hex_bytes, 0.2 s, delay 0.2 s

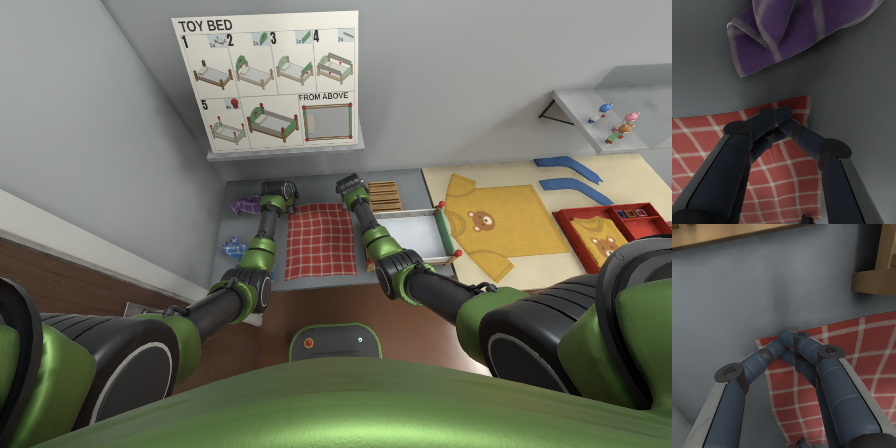R 45 875 554, 0 100 -1, 3 -1 -100, 0, tips 0 -8 147, 12 2 147, -12 2 147. L -185 876 535, 0 100 -2, 20 2 98, 0, tips 0 2 144, 12 0 146, -12 -1 145. Base. Camera 894, 0 88 47, 100 0 0

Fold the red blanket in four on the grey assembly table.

8078227A684B899803FFF8008847B180079D7C780079E7C77F87E57A37D77B1802FFF800800800800800800800800800800800800
